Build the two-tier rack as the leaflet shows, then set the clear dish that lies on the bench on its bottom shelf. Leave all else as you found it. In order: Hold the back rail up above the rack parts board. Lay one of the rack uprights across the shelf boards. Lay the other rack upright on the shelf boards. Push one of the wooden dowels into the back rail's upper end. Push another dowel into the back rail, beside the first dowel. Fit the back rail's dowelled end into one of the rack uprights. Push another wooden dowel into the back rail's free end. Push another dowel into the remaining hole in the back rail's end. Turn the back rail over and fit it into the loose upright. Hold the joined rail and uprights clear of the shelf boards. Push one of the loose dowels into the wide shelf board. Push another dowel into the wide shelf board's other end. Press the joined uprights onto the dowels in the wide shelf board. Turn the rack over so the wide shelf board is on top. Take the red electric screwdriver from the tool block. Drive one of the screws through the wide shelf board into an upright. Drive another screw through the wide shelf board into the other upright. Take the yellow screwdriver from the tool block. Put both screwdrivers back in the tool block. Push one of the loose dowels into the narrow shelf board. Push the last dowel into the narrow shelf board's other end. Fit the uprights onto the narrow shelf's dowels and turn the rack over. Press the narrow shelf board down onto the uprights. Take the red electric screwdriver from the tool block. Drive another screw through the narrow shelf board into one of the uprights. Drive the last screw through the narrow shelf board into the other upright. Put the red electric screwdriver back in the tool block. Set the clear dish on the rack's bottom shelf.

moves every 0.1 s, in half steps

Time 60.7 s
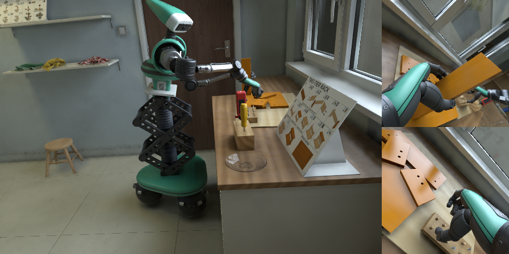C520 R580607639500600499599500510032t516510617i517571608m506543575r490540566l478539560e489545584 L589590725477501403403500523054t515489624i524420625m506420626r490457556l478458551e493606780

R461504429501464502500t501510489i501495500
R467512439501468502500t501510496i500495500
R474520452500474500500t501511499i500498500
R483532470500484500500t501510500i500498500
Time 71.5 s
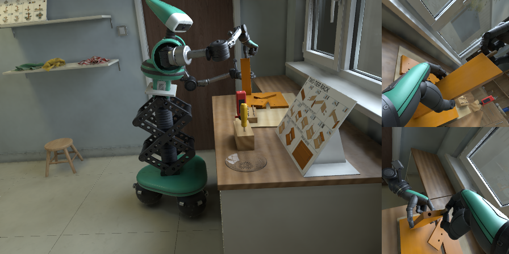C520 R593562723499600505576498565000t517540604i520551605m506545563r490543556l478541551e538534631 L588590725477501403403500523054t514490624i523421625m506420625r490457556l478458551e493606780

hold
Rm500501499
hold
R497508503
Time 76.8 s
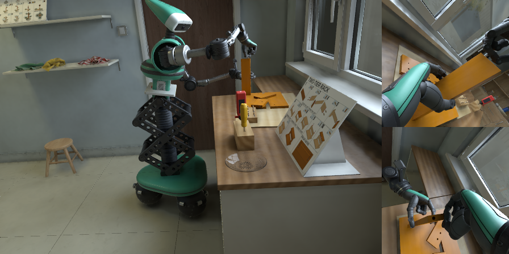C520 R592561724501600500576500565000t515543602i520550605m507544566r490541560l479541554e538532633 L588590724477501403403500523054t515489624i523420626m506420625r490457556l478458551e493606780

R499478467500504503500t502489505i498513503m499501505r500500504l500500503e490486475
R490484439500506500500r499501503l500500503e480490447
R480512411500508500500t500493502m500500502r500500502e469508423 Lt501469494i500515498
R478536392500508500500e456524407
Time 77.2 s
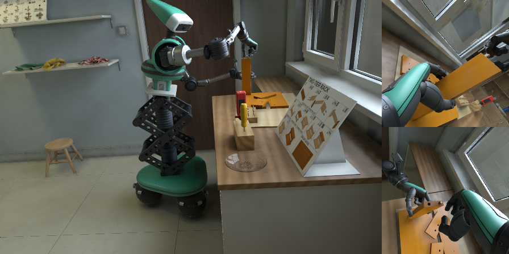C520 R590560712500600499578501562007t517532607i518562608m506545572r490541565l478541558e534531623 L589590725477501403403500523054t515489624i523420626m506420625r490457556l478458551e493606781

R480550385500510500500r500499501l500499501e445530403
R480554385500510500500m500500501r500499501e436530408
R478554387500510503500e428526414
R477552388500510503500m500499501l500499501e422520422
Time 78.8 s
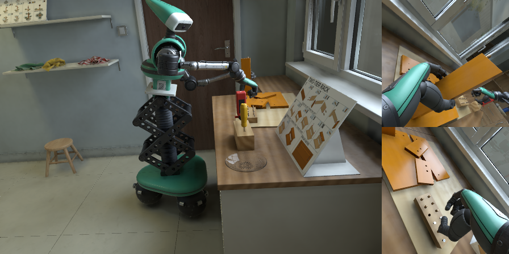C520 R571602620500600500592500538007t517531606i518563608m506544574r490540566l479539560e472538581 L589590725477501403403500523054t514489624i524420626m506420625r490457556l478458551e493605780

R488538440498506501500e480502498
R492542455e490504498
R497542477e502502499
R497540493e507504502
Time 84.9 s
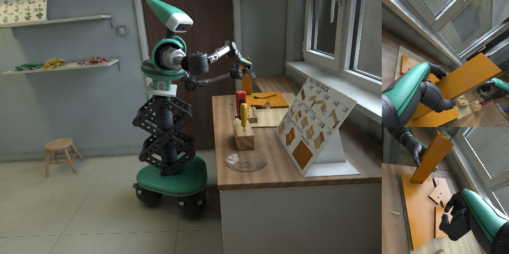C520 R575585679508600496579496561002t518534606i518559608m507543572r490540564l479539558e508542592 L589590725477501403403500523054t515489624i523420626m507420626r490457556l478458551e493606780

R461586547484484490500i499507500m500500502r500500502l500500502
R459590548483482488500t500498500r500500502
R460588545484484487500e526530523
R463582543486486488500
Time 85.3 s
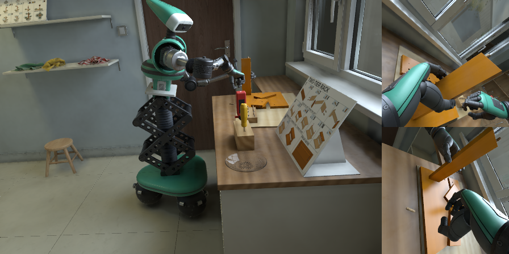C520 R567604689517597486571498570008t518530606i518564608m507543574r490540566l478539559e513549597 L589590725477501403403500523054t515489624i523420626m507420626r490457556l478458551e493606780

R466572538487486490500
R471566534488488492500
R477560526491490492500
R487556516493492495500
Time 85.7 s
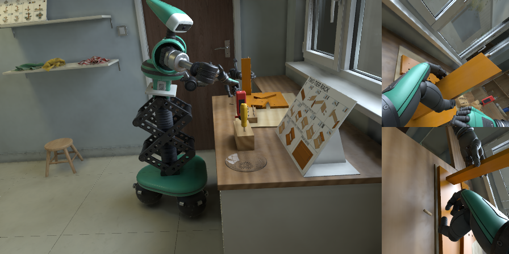C520 R562617695524595480565500576008t518530606i518564608m507543574r490540566l478539560e518556603 L589590725477501403403500523054t515489624i523420626m507420626r490457556l478458551e493606780

R497548505496496498500
R502540499
R505526496
hold
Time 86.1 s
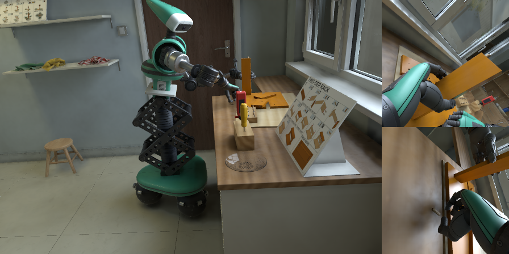C520 R562625695525595479564500577008t517530606i518564608m507543574r490540566l478539560e518560604 L589590725477501403403500523054t515489624i523420626m507420626r490457556l478458551e493606780

hold
R499498498
hold
R498502501500498500500t500501500i500499500
R494514505500494500500t500503499i500497499m500500498r500500498l501500498
R491522508500492500500t500501500i500499500m500501500r500501500l501500500
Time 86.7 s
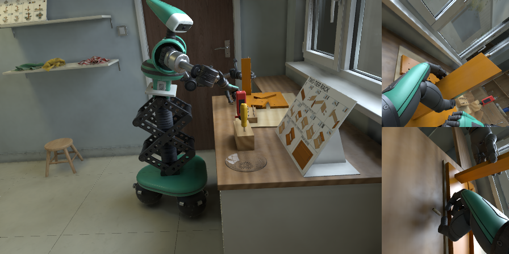C520 R562626695525595479563500578007t518531606i518563608m507543573r490540566l479539559e517561604 L589590725477501403403500523054t515489624i523420626m507420626r490457556l478458551e493606780

R494522505r500500501e501504504
R497518503r500500501e503502503
hold
R499504498
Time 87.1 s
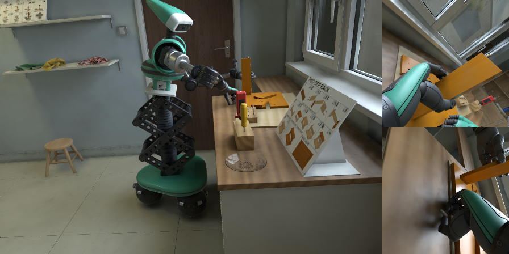C520 R561630696526595480561500579007t517532606i518562608m507544574r490540566l479539559e518562605 L589590725477501403403500523054t515489624i523420626m507420626r490457556l478458551e493606780

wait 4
R500502500
hold
Rt500504500i500496500
R502502499500500500500t500505500i501495500
hold
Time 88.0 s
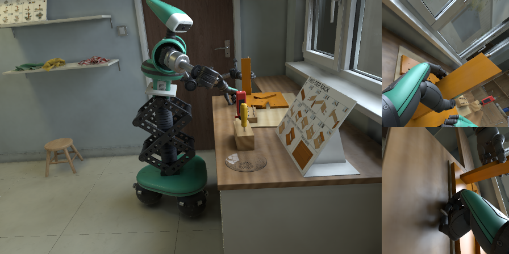C520 R561630696526595480561500579002t517535606i518559607m507544574r490540566l479539559e518562605 L589590725477501403403500523054t515489624i523420626m507420626r490457556l478458551e493606780

Ri500496501
R497502500i500496501
Rt500501500i500496501
Rt500502500i500500501
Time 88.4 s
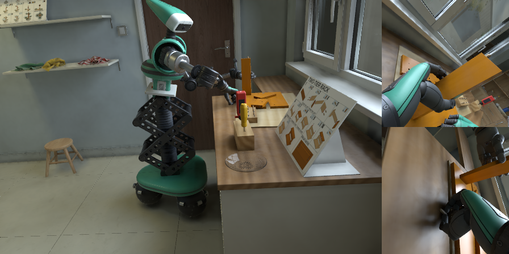C520 R561629696526595480561500579000t517536607i519556608m507544574r490540566l479539559e518562605 L589590725477501403403500523054t515489624i523420626m507420626r490457556l478458551e493606780

Rt500500499i500499499
R499502498t501502498i501497498m500500497r500500497l500500497
hold
Rt500503499i500496499m500500497r500500497
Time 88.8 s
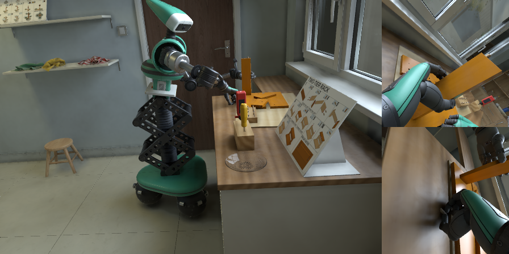C520 R561630696526595480561500579000t518536606i519555607m507544571r490540564l479540557e518562605 L589590725477501403403500523054t515489624i523420626m507420626r490457556l478458551e493606780

Ri500496499m500500497r500500497l500500498
Rt500503498m500500497l500500498
Rm500500497r500500497l500501498
Rm500500497l501501498
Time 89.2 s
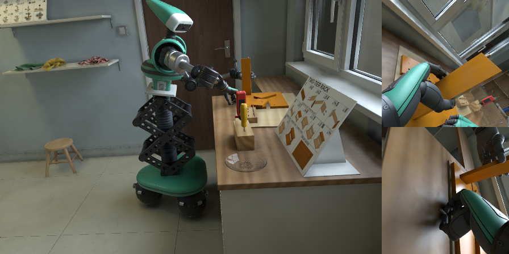C520 R561630696526595480561500579000t518536606i519555608m507544568r490540560l479540555e518562605 L589590725477501403403500523054t515489624i523420626m507420626r490457556l478458551e493606780

hold
Rm500500498r500501498l500501498
hold
R500498500
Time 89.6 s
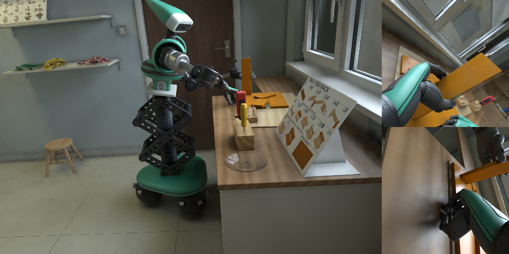C520 R561630696526595480561500579000t518536606i519555608m507544565r490541558l479541552e518562605 L589590725477501403403500523054t515489624i523420626m507420626r490457556l478458551e493606780

R500492500r499501499
R500484500t500503499
R498480501t500502499i500498499m500500501r500501501l500499501
R498480501m500500502r500500502
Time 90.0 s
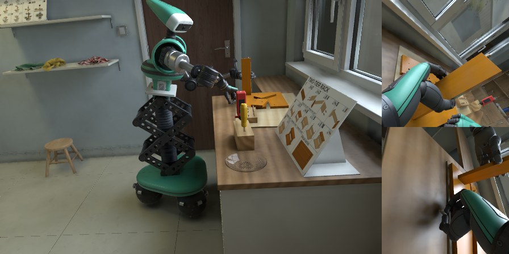C520 R561627696526595480561500579000t517536606i519554608m507544565r490542558l478541552e518561604 L589590725477501403403500523054t515489624i523420626m507420626r490457556l478458551e493606780

R500478500l501499502
R500476500m500500502
R499484498
hold
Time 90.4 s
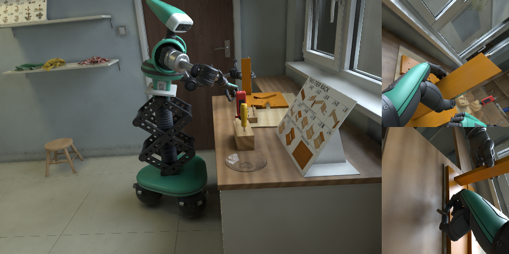C520 R561623696526595480561500579000t517536606i519554608m507544567r490542559l479540554e518559604 L589590725477501403403500523054t515489624i523420626m507420626r490457556l478458551e493606780

hold
hold
R501476502499500498500
R503450503499498496500 Lt504469494i499516497m499515496
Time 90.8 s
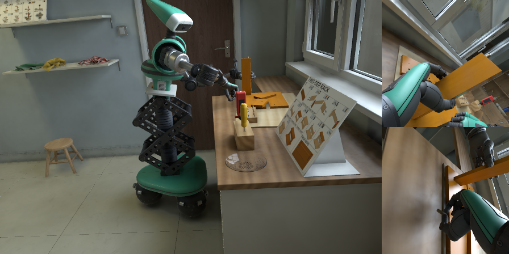C520 R561621696526594480561500579000t517536606i519554608m507544568r490542560l479540554e518559604 L589590725477501403403500523054t515489624i523420626m507420626r490457556l478458551e493606780

R512434506497496490500
R520432509493494482500e516472507
R530430512490492475500e520470512
R533432515489490473500
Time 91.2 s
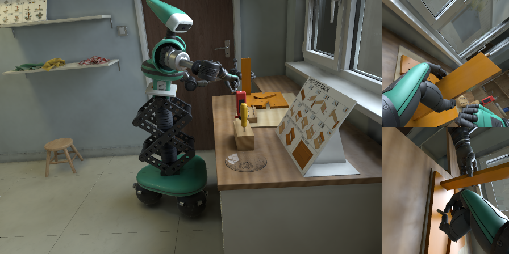C520 R565607697538589477557496582000t517536606i519555608m507544568r490542560l479540554e520553604 L589590725477501403403500523054t516489624i523420625m506420625r490457556l478458551e493606780

R533434512489490473500
R531436513487490472500
R527438514489490470500
R520438515489490470500
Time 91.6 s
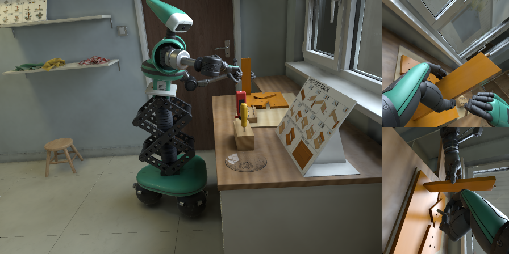C520 R573593700557577473550493586000t517536606i519555608m507544568r490542560l479540554e524549607 L589590725477501403403500523054t516489624i523420625m506420625r490457556l478458551e493606780

R514438517490490472500e514476512
R509440518489490473500
R507442518487490472500
R507442518489490470500
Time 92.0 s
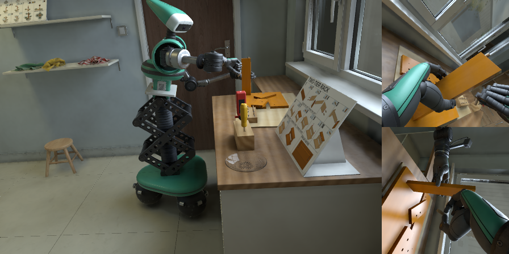C520 R576580704574562473541491591000t517536606i519555608m507544568r490542560l479540554e527544610 L589590725477501403403500523054t516489624i523420625m506420625r490457556l478458551e493606780

R507442518490490472500 Lt502469494m499514497
R507442518490490472500
R507442518489490470500e508476509
R507442518489490470500e506474508
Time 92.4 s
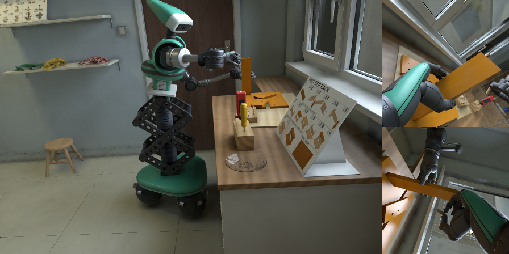C520 R578566707587543474533490594000t517536606i519555608m507544568r490542560l479540554e529541612 L589590725477501403403500523054t515489624i523420625m506420625r490457556l478458551e493606780

R507442518487490472500e506476511
R508444519489490473500e506480511
R511448527490490472500e510482515
R513456536490490472500
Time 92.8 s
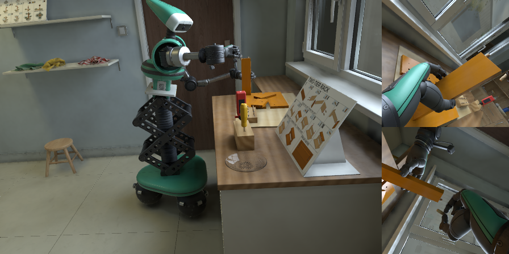C520 R581554712595522478524492597000t517536606i519555608m507544568r490542560l479540554e530536615 L589590725477501403403500523054t515489624i523420625m506420625r490457556l478458551e493606780

R517466543490492475500
R516476546492492478500
R514490546493492482500
R510502538494494487500
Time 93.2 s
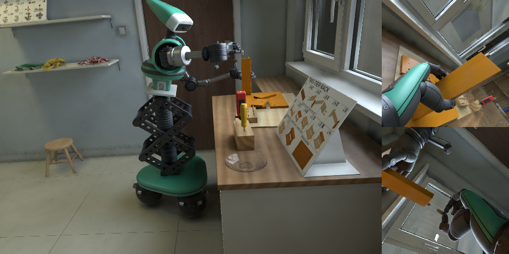C520 R584548722598505483517495598000t517536606i519555608m507544568r490542560l479540554e534535622 L589590725477501403403500523054t515489624i523420625m506420625r490457556l478458551e493606780

R507512528
R502518519
hold
R498504501 Lt501469494m500514497
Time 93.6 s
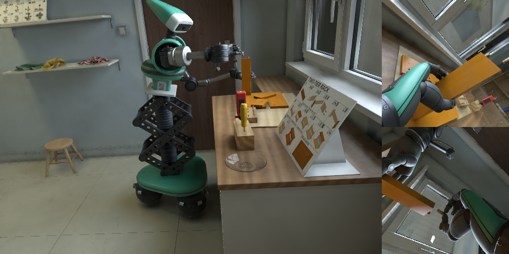C520 R585551726599502484516496599000t517536606i519555608m507544568r490542560l479540554e536537626 L589590725477501403403500523054t515489624i523420625m506420625r490457556l478458551e493606780

hold
hold
R502504499
R502510499503500500500e500500500
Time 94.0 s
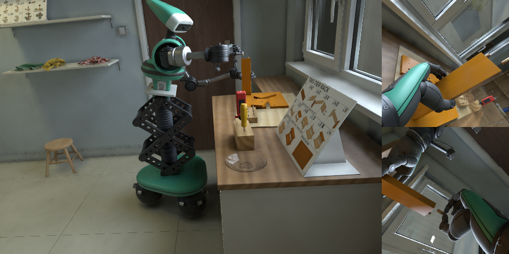C520 R585552726599502484516496599000t517536606i519555608m507544568r490542560l479540554e536538626 L589590725477501403403500523054t515489624i523420625m506420626r490457556l478458551e493606780

R503510497
R502506499
hold
R499502498
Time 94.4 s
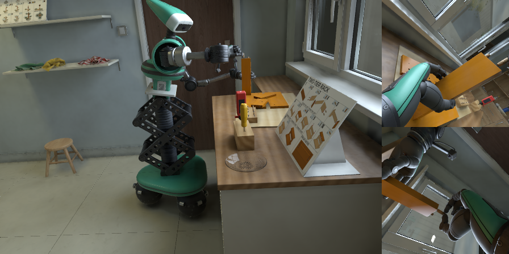C520 R586553726599502484516495599000t517536606i519555608m507544568r490542560l479540554e536538626 L589590725477501403403499523054t515489624i523420625m506420626r490457556l478458551e493606781

hold
R500500500
R500500500501500502500
R498502501
R498504501500500503500
R498504501
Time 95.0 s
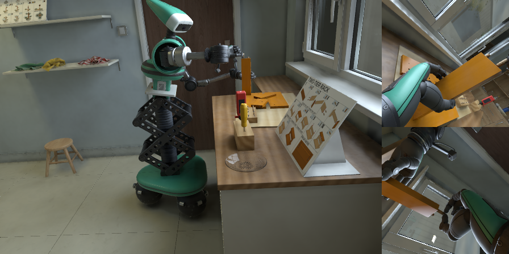C520 R586554726599503484516495599000t517536606i519555608m507544568r490542560l479540554e536538626 L589590725477501403403499523054t515489624i523420625m506420626r490457556l478458551e493606781

R500504500
R500506500
R500506500
R499506498
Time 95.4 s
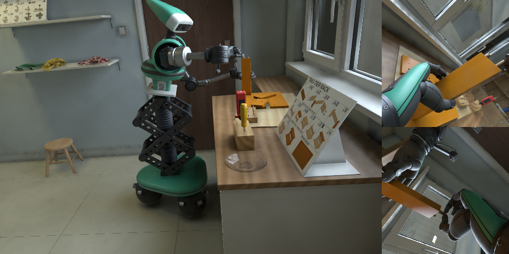C520 R586555726599504484516495599000t517536606i519555608m507544568r490542560l479540554e536539626 L589590725477501403403499523054t515489624i523420625m506420626r490457556l478458551e493606781

R499504498
R500504500
hold
hold
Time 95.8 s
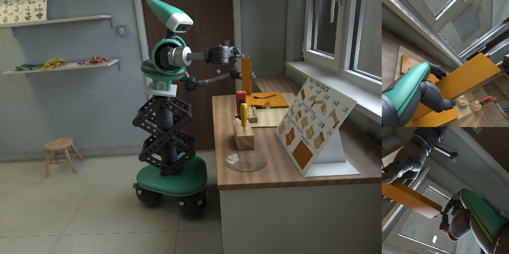C520 R586556726599504484516495599000t517536606i519555608m507544568r490542560l479540554e536539626 L589590725477501403403499523054t515489624i523420625m506420626r490457556l478458551e493606780

hold
Rt501504499i501495497
R500502500m500500498r500501499l500501499
R500504500m500500497r500501498l500501498
R499506498t501505498i501494496r500501497
R499508498t502507497i502493496m500501498l500501498
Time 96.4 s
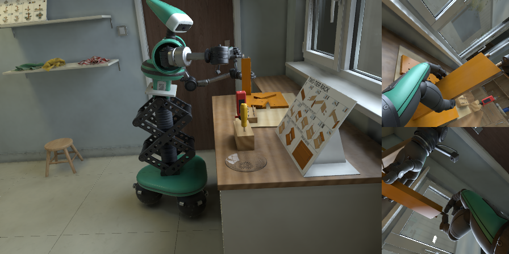C520 R586556726599504484516495599000t517536606i519554608m507544565r490543558l478541553e536540626 L589590725477501403403499523054t515489624i523420625m506420626r490457556l478458551e493606781

R500512500t502508497i502492495m500501498
R500512500t502509496i501491494
R500514500t503509495i501490493
Rt503511494
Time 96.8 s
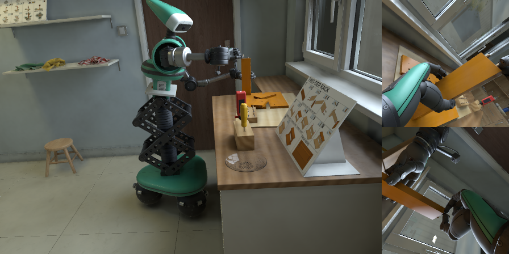C520 R586558726599503484516495599000t516537607i519554608m507545563r490543557l478542551e536541626 L589590725477501403403500523054t514489624i523420625m506420626r490457556l478458551e493606780

hold
Rr500501499
Ri502489493
hold
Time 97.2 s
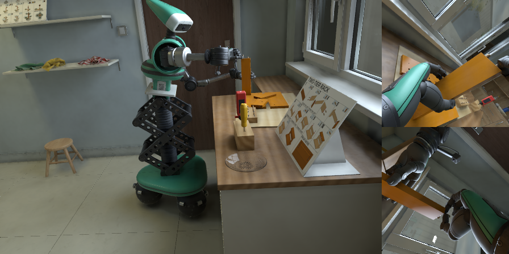C520 R586558726599503484516495599000t516537606i520554608m507545563r490543556l478542551e536541626 L589590725477501403403500523054t514489624i523420625m506420626r490457556l478458551e493606780

R498502501500500500500
R497498500t503507497i500491494
Rt501503499i499497498
R500498500t500499500i500501500
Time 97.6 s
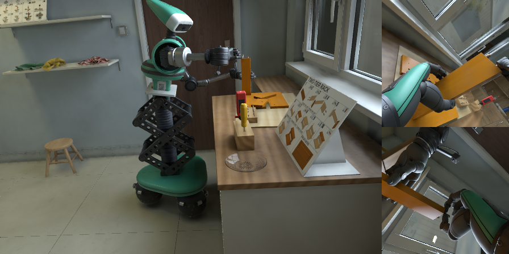C520 R585558726599504484516494599000t517537606i521554608m507545563r490543556l478542551e536541626 L589590725477501403403500523054t514489624i523420625m506420626r490457556l478458551e493606781

R500498500i500502500
Rt500498500i500502500
Rt500497500i500503500
Rt500494500i499507500m500499504r500499502l500499501
Rt500497500i498506500m500498507r500498506l501498505
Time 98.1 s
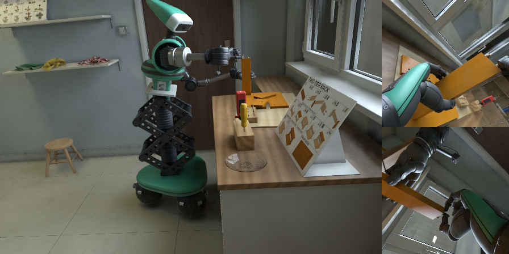C520 R585558726599503484516495599004t517533606i521559608m507545564r490543556l478542551e536541626 L589590725477501403403499523054t514489624i523420625m506420626r490457556l478458551e493606781

Rt501498500m499498507r500499504l500499503
Ri498501500m499500506r500498506l501499505
R497498500l500499504
R484494503m500501503
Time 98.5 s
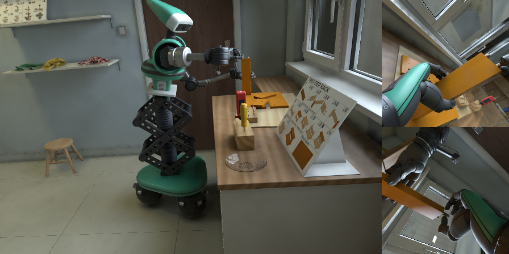C520 R585557726599503484516495599007t517532606i518563608m506543572r490540564l479540557e536541626 L589590725477501403403499523054t514489624i523420625m506420626r490457556l478458551e493606781

R470486504r500500502
R471466505m500500501l501500501e502480506
R483448504501502502500e502468506
R493448503507506515500r500500501e502470506
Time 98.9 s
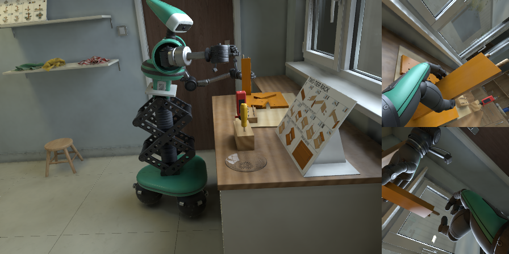C520 R580551727599504484516494599007t517531606i518563608m506544574r490540565l479539559e537537627 L589590725477501403403499523054t514489624i523420625m506420626r490457556l478458551e493606781

R500462500515510532500e502480509
R504478499521514542500e504488515
R507490499523516548500
R508496501526518551500
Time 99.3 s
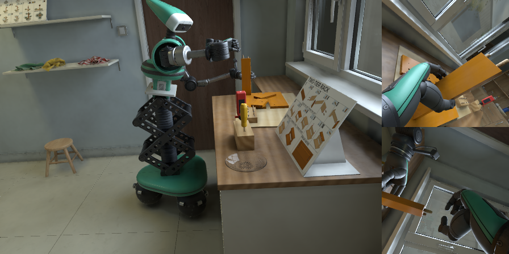C520 R581547726592533478528487595007t517531606i518563608m506544574r490540566l479539559e538534630 L589590725477500403403500523054t514489624i523420625m506420626r490457556l478458551e493606780

R510496500525518554500
R509496498525518554500
R510496497526518551500
R510498497526518551500e503502510
